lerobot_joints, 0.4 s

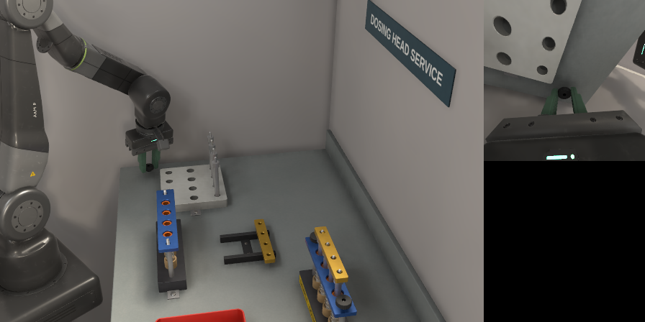R joints -7 22 106 19 50 -86, 431 39 30, 4 25 -97, -99 16 0, 25. Torso joints 383. Camera -255 -1082 809, 58 64 -51, 73 -68 -2
{"j1.pos": -7.0, "j2.pos": 21.8, "j3.pos": 105.5, "j4.pos": 18.8, "j5.pos": 50.2, "j6.pos": -85.6, "grip.pos": 22, "t1.pos": 382.8}

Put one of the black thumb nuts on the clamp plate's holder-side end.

{"j1.pos": 2.9, "j2.pos": 14.9, "j3.pos": 102.5, "j4.pos": 16.4, "j5.pos": 65.8, "j6.pos": -106.1, "grip.pos": 0, "t1.pos": 382.8}
